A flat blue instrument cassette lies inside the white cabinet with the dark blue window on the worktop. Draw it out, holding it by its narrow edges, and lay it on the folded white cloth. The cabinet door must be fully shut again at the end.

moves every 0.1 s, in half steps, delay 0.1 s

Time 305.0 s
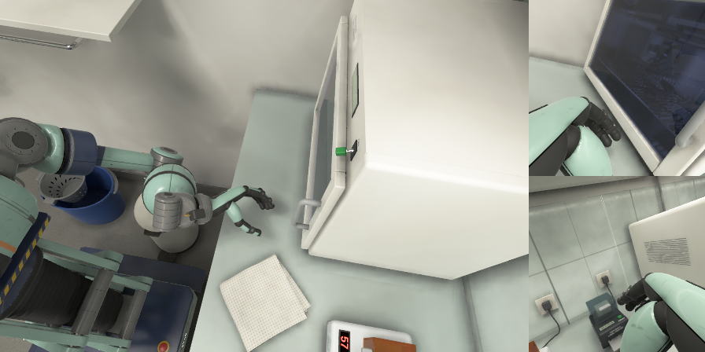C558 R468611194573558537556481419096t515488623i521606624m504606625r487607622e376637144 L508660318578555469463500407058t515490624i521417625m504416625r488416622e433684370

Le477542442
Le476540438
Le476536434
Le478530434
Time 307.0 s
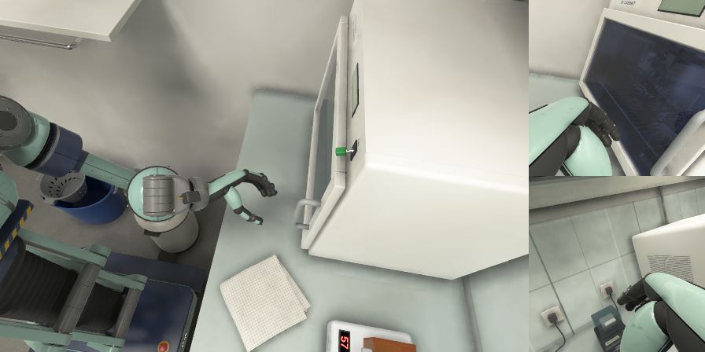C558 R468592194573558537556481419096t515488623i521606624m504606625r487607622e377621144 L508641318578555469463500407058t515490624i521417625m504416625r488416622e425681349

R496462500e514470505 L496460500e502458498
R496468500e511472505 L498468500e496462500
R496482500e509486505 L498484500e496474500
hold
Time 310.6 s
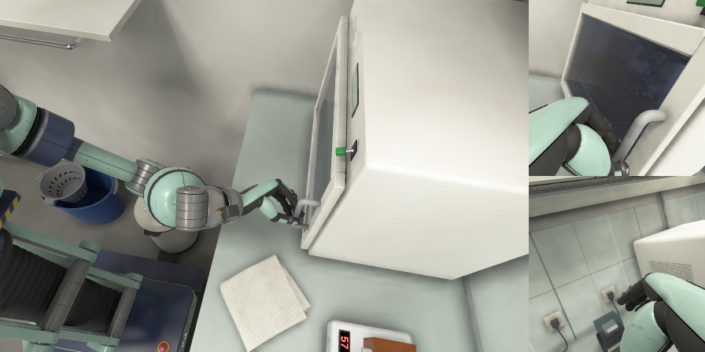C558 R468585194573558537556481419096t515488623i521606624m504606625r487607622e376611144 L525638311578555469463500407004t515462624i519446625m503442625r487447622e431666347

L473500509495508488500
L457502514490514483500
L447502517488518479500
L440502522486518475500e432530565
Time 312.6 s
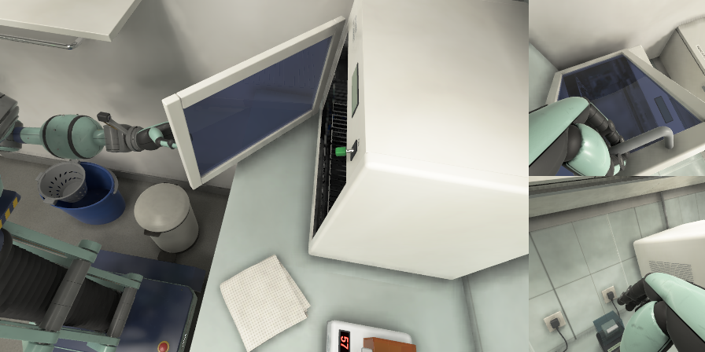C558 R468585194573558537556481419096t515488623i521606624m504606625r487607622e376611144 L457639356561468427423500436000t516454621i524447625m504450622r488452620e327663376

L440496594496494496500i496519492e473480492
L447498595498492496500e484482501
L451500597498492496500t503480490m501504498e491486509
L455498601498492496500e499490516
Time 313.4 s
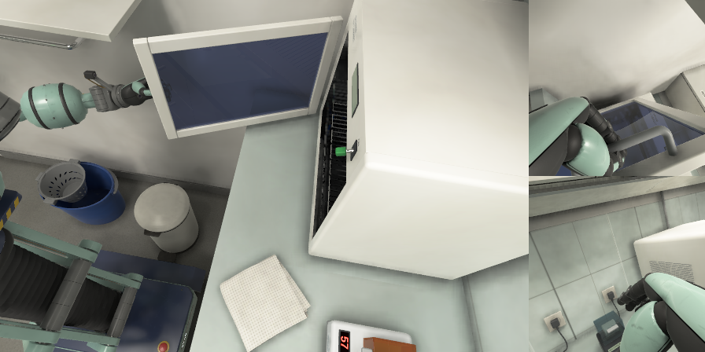C558 R468586194573558537556481419096t515488623i521606624m504606625r487607622e376611144 L439639398566465434429500429000t516450620i521442627m505450623r488453620e315651376

L480496540500496498500i498525489r500501500
L482496522
L483496510500496498500i498524490
L484496503
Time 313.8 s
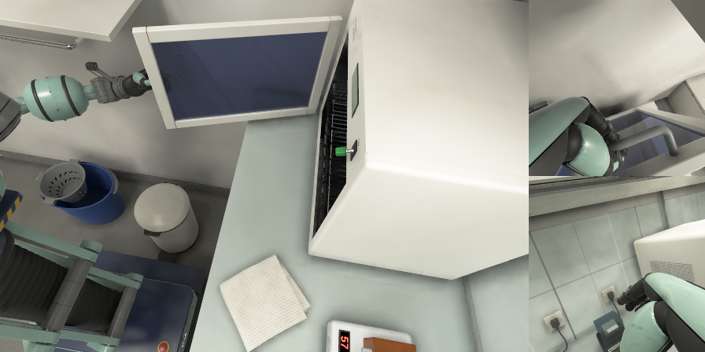C558 R469586194573558537556481419096t515488623i521606624m504606625r487607622e376611144 L438639406567464435430500428000t516450620i522442627m505451623r488453620e316650380

hold
Lt502484492i498521492m500504498
Lt501493497i499510497m500502499
Lt501500500i501500500m501500500r500499500
Lt501501500m500499500
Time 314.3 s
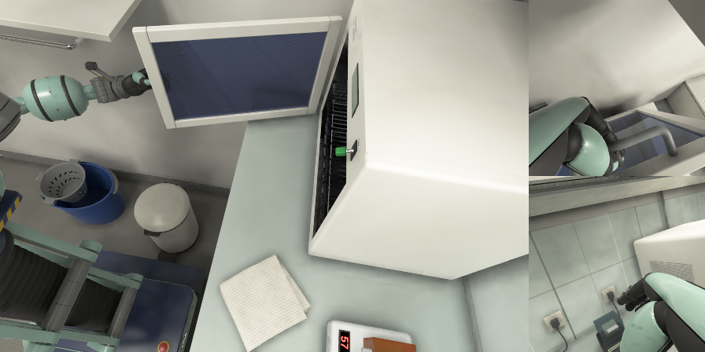C558 R468585194573558537556481419096t515488623i521606624m504606625r487607622e376611144 L438639406567464435430500428000t516450620i518440627m504450623r488452621e316650379

Li501503499m500499500
Lt499502500i501504499m500499500r500501499
Lt499503500i501503499m500498500r500500499
Lt498508501i501499498m500493500r500497499
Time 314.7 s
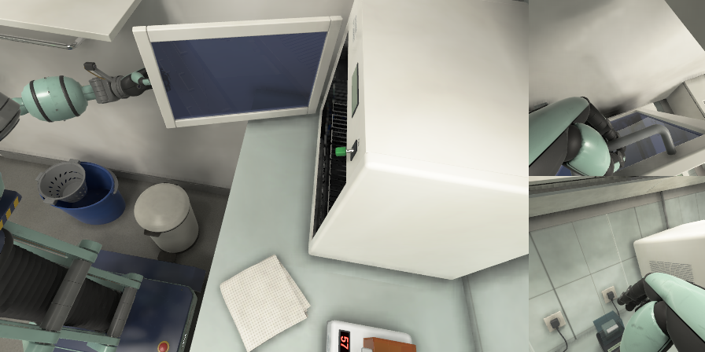C558 R468585194573558537556481419096t515488623i521606624m504606625r487607622e376611144 L437639406567464435431500428000t517451620i521435628m505448624r487449621e315650379

Lt498515503i500498497m500490500r500490500
Lt498519504i500496497m499485501r500486500
Lt499518502i500494497m499487501r500483500
Lt500514502i500494498
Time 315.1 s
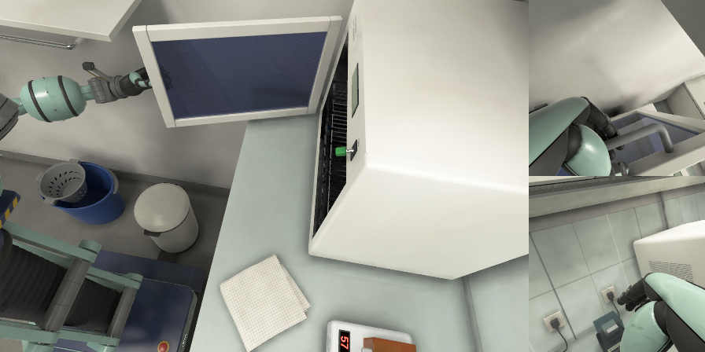C558 R467585194573558537556481419096t515488623i521606624m504606625r487607622e376611144 L436638406568464436431500427023t515470624i521431624m504433625r487434621e315650379

Li500498501m500497501r500495500
Lt500503501
Li500502501
L492500505
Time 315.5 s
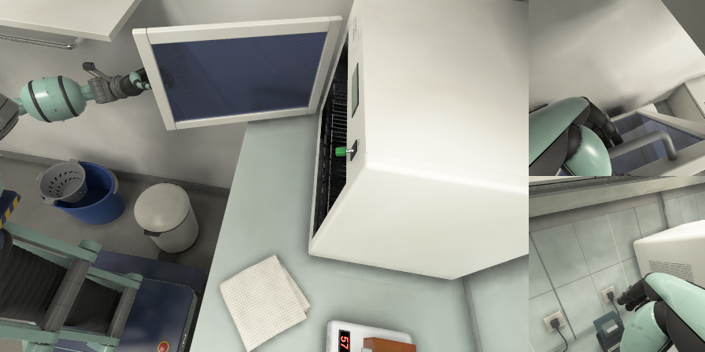C558 R468585194573558537556481419096t515488623i521606624m504606625r487607622e376611144 L437639406568464436431500427033t515477625i521429625m504430625r487429621e315650378

L485500511
L478500520
L474500522
L474500522
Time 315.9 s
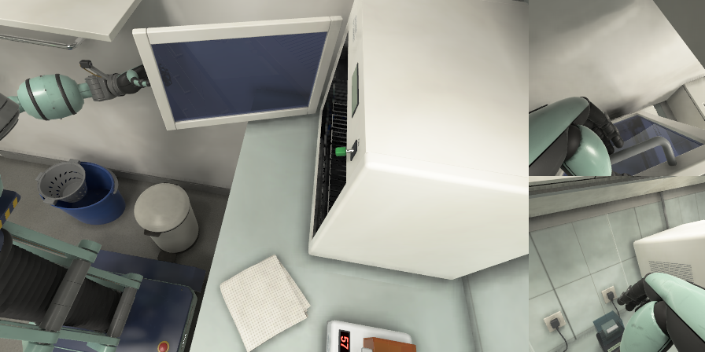C558 R468585194573558537556481419096t515488623i521606624m504606625r487607622e376611144 L433639410568464436431500427033t515477625i521429625m504430625r487429621e314648379

L474498522
L481498516
L491500507
hold
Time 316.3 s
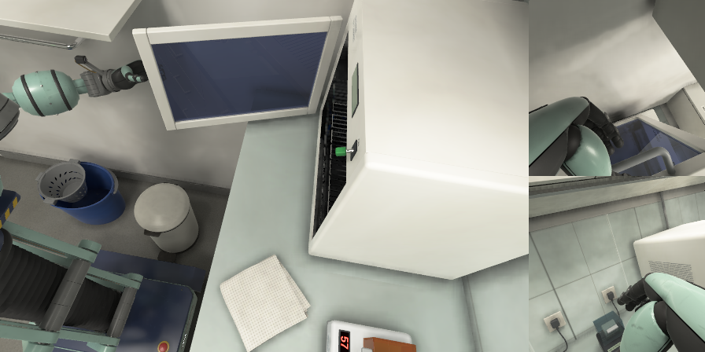C558 R468585194573558537556481419096t515488623i521606624m504606625r487607622e376611144 L429639413568464436431500427033t515477625i521429625m504430625r487429621e313646379

hold
hold
hold
hold
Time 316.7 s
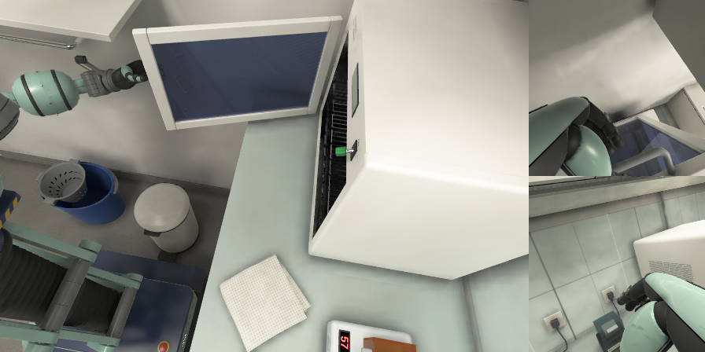C558 R468585194573558537556481419096t515488623i521606624m504606625r487607622e376611144 L429639413568464436431500427033t515477625i521429625m504430625r487429621e313646379

hold
L475508494t500502500i500498501m500498500r500498501
L452518484t500506500i500495501m500494500r500494501
L439526466500504500500t500509500i500492501m500491500r500491500e476498460
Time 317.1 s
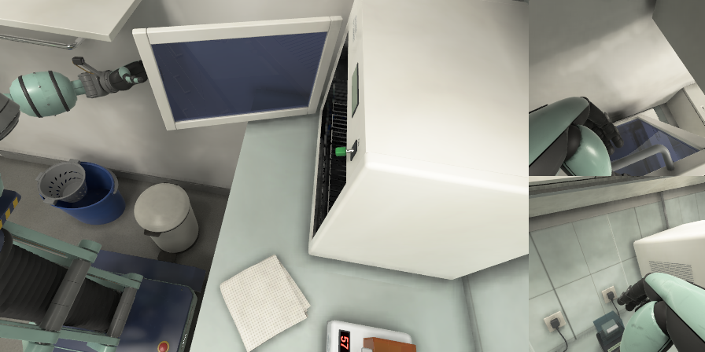C558 R468585194573558537556481419096t515488623i521606624m504606625r487607622e376611144 L426640412568464436431500427035t515478625i521428625m504429626r487428622e311646377

L437534448500506502500t500511500i500490500m500489500r500490500e475498452
L459540429502506502500t500511500i500489500m500489500r500490500
L488544413502506502500t500511500i500489500m500489500r500489500
L505544405502506502500t500511500i500489500m500489500r500489500
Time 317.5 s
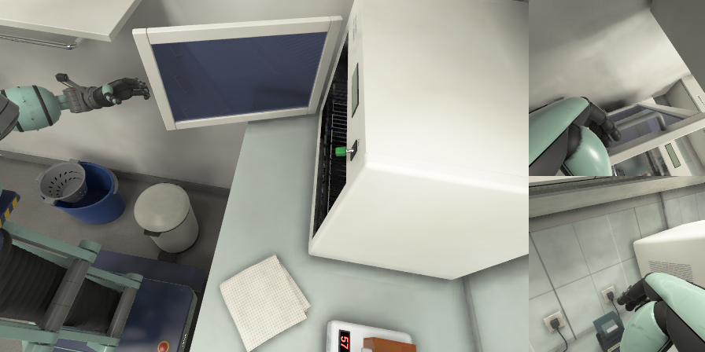C558 R467585194573558537556481419096t515488623i521606624m504606625r487607622e376611144 L416649396566466433429500430064t515492625i521413626m504413626r487413622e304645363

L513540404502506502500t500511500i500489500m500489500r500489500e505524463
L523536405504504504500t500511499i500490499m500489499r500489500e511528467
L534534409507502505500t500511499i499494500m500489500r500489500e513522485
L548530415509500505500t500509498i500491498m500491500r500491500e517522506
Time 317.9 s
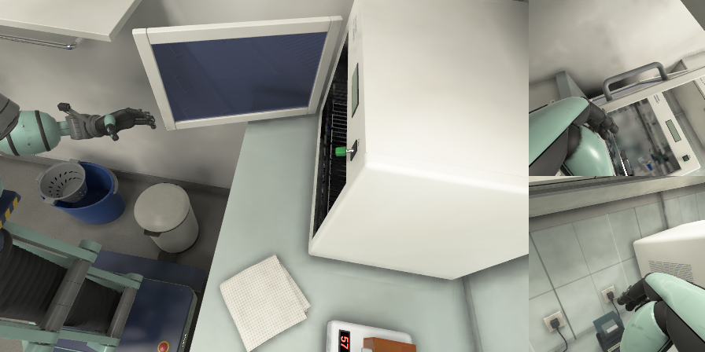C558 R468585194573558537556481419096t515488623i521606624m504606625r487607622e376611144 L421657377565468431427500432088t515505624i521401626m504401625r487400622e304648355

L561524422509498507500e527534510
L572520429511494509500i500496499
L576518435511492509500
L583512440511490509500
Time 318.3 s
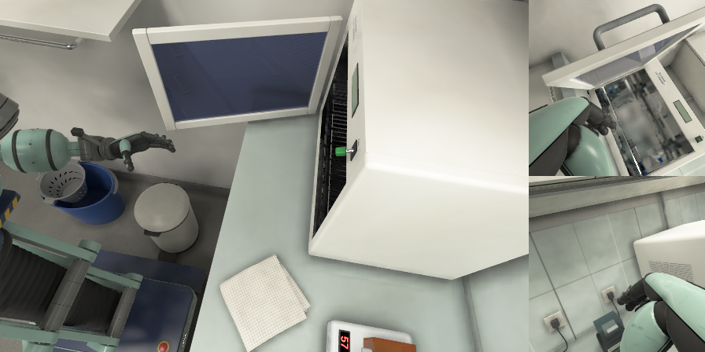C558 R468585194573558537556481419096t515488623i521606624m504606625r487607622e376611144 L436662360569477431429501429096t515512623i521394624m504394626r487393622e308653352

L587506446513488511500
L592500453513486513500
L595496459511486513500
L595490465511488515500
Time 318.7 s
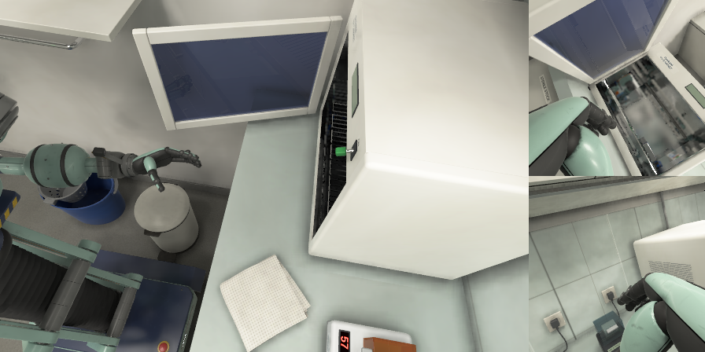C558 R468585194573558537556481419096t515488623i521606624m504606625r487607622e376611144 L459664347577490437437502422096t515512623i521394624m504394626r487393622e323668354

L598484471514490517500e624556577
L598482475514490517500e642550581
L598480477512490517500
L600478479512492517500
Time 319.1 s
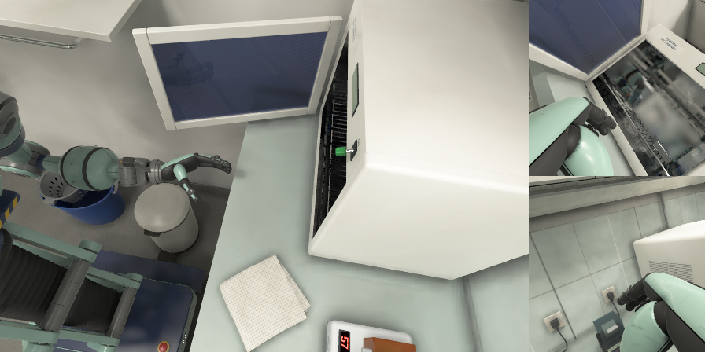C558 R468585194573558537556481419096t515488623i521606624m504606625r487607622e376611144 L482660341582505443443503418096t515512623i521394624m504394626r487393622e348678368

L600476479512492517500
L601474481512492517500e666510515
L599472483512494517500e663496507
L599468485512498517500e658486497
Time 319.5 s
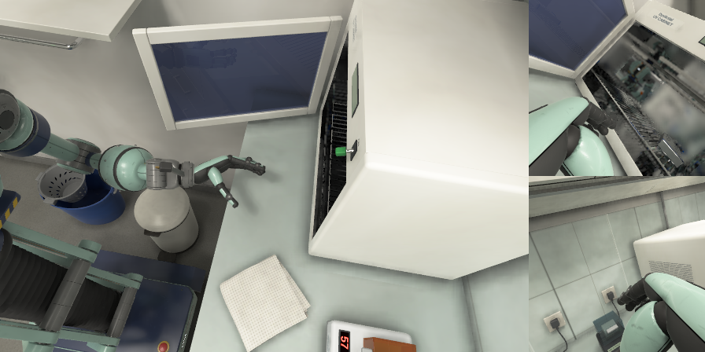C558 R468585194573558537556481419096t515488623i521606624m504606625r487607622e376611144 L502656338584518448447503415096t515512623i521394624m504394626r487393622e372681372

L601468487512498517500e652476490
L601468489512500517500e645466485
L600466491510500517500e637456479
L600468493510502517500e628448476
